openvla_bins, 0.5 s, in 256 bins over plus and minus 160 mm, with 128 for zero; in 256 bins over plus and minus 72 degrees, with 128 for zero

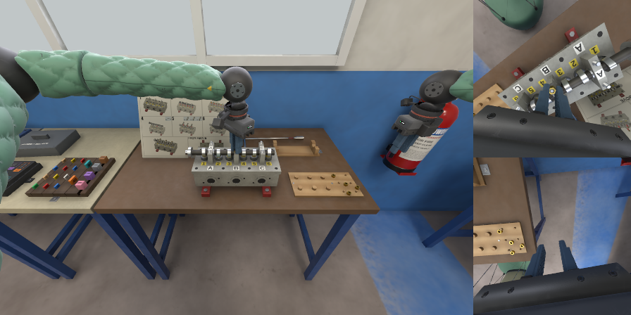R 560 -30 631, 0 77 64, 99 -9 11, 28. L -1 -30 615, 0 77 63, -68 -46 57, 12. Base. Head 0 39. Camera 532, 0 -77 -64

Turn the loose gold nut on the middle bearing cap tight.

128 128 128 128 128 128 64 128 128 128 128 132 131 51 128 128 128 128 128
